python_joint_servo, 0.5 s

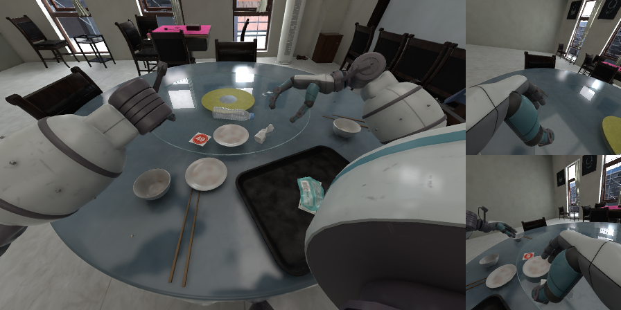R joints -6 47 70 118 113 -72 5, 433 -558 189, 20 66 -72, 97 -5 22, 70, tips 21 12 153, 30 103 154, 6 103 155. L joints 108 11 -74 110 21 -92 128, 739 -255 181, 34 -62 -71, -89 -46 -2, 62, tips 21 -17 154, 30 -99 155, 6 -99 155. Torso joints 279. Camera 232 -61 479, 46 -52 -71, -75 -66 0
right.servo_j([-0.098, 0.824, 1.223, 2.065, 1.976, -1.264, 0.079])
right.gripper.move(0.070)
right.move_thumb(0.021, 0.012, 0.153)
right.move_index(0.030, 0.103, 0.154)
right.move_middle(0.006, 0.103, 0.155)
left.servo_j([1.877, 0.186, -1.283, 1.923, 0.373, -1.599, 2.225])
left.gripper.move(0.062)
left.move_thumb(0.021, -0.017, 0.154)
left.move_index(0.030, -0.099, 0.155)
left.move_middle(0.006, -0.099, 0.155)
torso.move(0.279)

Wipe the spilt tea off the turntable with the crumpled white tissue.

finish()
